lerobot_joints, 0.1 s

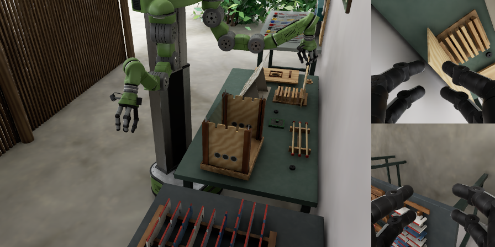R joints 62 -11 73 70 140 119 -40, 330 -665 353, 27 -51 -82, -39 72 -57, 46, tips 18 -31 147, 18 31 147, -18 31 147, -18 -31 147. L joints 28 31 45 47 94 162 59, 548 501 341, -2 22 -97, -97 22 7, 20, tips 18 18 147, 18 -18 147, -18 -18 147, -18 18 146. Torso joints 733. Base. Camera 1314 -1287 1085, -60 59 -54, 72 69 -4
{"right_j1.pos": 62.1, "right_j2.pos": -11.3, "right_j3.pos": 72.9, "right_j4.pos": 69.6, "right_j5.pos": 139.9, "right_j6.pos": 118.5, "right_j7.pos": -40.2, "right_grip.pos": 37, "right_thumb_x.pos": 18.1, "right_thumb_y.pos": -31.2, "right_thumb_z.pos": 146.6, "right_index_x.pos": 18.4, "right_index_y.pos": 31.1, "right_index_z.pos": 146.7, "right_middle_x.pos": -18.4, "right_middle_y.pos": 30.8, "right_middle_z.pos": 146.8, "right_ring_x.pos": -18.4, "right_ring_y.pos": -30.8, "right_ring_z.pos": 146.8, "left_j1.pos": 27.8, "left_j2.pos": 30.8, "left_j3.pos": 45.4, "left_j4.pos": 47.1, "left_j5.pos": 93.6, "left_j6.pos": 162.5, "left_j7.pos": 59.3, "left_grip.pos": 16, "left_thumb_x.pos": 18.3, "left_thumb_y.pos": 17.8, "left_thumb_z.pos": 146.7, "left_index_x.pos": 18.4, "left_index_y.pos": -18.0, "left_index_z.pos": 146.6, "left_middle_x.pos": -18.4, "left_middle_y.pos": -17.8, "left_middle_z.pos": 146.7, "left_ring_x.pos": -18.4, "left_ring_y.pos": 17.6, "left_ring_z.pos": 146.3, "t1.pos": 733.3, "forward.pos": 0.0, "left.pos": 0.0, "turn_left.pos": 0.0}

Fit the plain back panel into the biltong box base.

{"right_j1.pos": 62.0, "right_j2.pos": -11.3, "right_j3.pos": 72.9, "right_j4.pos": 69.6, "right_j5.pos": 139.9, "right_j6.pos": 118.5, "right_j7.pos": -40.2, "right_grip.pos": 37, "right_thumb_x.pos": 18.1, "right_thumb_y.pos": -31.4, "right_thumb_z.pos": 146.7, "right_index_x.pos": 18.4, "right_index_y.pos": 31.0, "right_index_z.pos": 147.1, "right_middle_x.pos": -18.4, "right_middle_y.pos": 31.1, "right_middle_z.pos": 146.8, "right_ring_x.pos": -18.4, "right_ring_y.pos": -31.1, "right_ring_z.pos": 147.0, "left_j1.pos": 31.8, "left_j2.pos": 36.8, "left_j3.pos": 32.3, "left_j4.pos": 53.1, "left_j5.pos": 95.1, "left_j6.pos": 157.2, "left_j7.pos": 71.4, "left_grip.pos": 16, "left_thumb_x.pos": 18.3, "left_thumb_y.pos": 17.7, "left_thumb_z.pos": 147.0, "left_index_x.pos": 18.4, "left_index_y.pos": -18.3, "left_index_z.pos": 146.7, "left_middle_x.pos": -18.4, "left_middle_y.pos": -18.1, "left_middle_z.pos": 146.8, "left_ring_x.pos": -18.4, "left_ring_y.pos": 18.5, "left_ring_z.pos": 146.7, "t1.pos": 733.3, "forward.pos": -0.2, "left.pos": -0.2, "turn_left.pos": 0.0}
